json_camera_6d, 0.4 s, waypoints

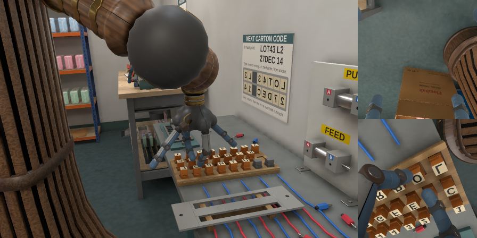R 55 126 854, 5 95 29, -45 -24 86, 27, tips 0 -23 179, 146 0 158, 0 23 179, -146 0 157. L -201 -227 1609, 5 95 30, 93 7 -37, 195, tips 0 110 179, 110 0 179, 0 -110 179, -110 0 179. Base. Camera 1271, -5 -95 -30
{"right": {"position": [0.055, 0.126, 0.854], "rotation": [-0.891, 0.175, -0.418, -0.451, -0.240, 0.860], "gripper": 0.027, "thumb": [0.000, -0.023, 0.179], "index": [0.146, 0.000, 0.158], "middle": [0.000, 0.023, 0.179], "ring": [-0.146, 0.000, 0.157]}, "left": {"position": [-0.201, -0.227, 1.609], "rotation": [0.369, -0.292, 0.882, 0.928, 0.068, -0.366], "gripper": 0.195, "thumb": [0.000, 0.110, 0.179], "index": [0.110, 0.000, 0.179], "middle": [0.000, -0.110, 0.179], "ring": [-0.110, 0.000, 0.179]}, "base": [0.000, 0.000, 0.000]}

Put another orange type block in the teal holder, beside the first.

{"right": {"position": [0.057, 0.148, 0.861], "rotation": [-0.893, 0.176, -0.414, -0.447, -0.241, 0.862], "gripper": 0.026, "thumb": [0.000, -0.022, 0.179], "index": [0.146, 0.000, 0.158], "middle": [0.000, 0.023, 0.179], "ring": [-0.146, 0.000, 0.157]}, "left": {"position": [-0.201, -0.227, 1.609], "rotation": [0.369, -0.292, 0.882, 0.928, 0.068, -0.366], "gripper": 0.195, "thumb": [0.000, 0.110, 0.179], "index": [0.110, 0.000, 0.179], "middle": [0.000, -0.110, 0.179], "ring": [-0.110, 0.000, 0.179]}, "base": [0.000, 0.000, 0.000]}
